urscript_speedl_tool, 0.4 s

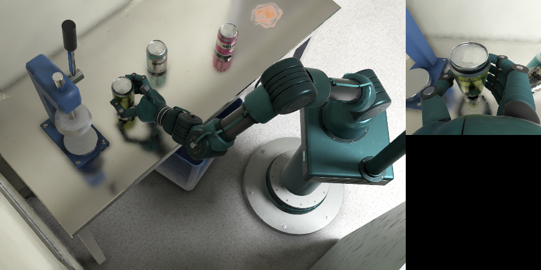R -115 1406 698, -73 34 59, 63 0 78, 60, tips 0 -45 144, 35 31 146, 12 34 146, -12 34 146, -35 33 146. Camera 2373, 8 92 38, 100 -8 0

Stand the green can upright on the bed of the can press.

speedl(in_tool([-0.007, -0.220, -0.125, 0.57, 0.00, -0.21]), a=5)
rq_move(162)
set_thumb([0.000, 0.000, 0.000])
set_index([0.000, 0.000, 0.000])
set_middle([0.000, 0.000, 0.000])
set_ring([0.000, 0.000, 0.000])
set_little([0.000, 0.000, 0.000])
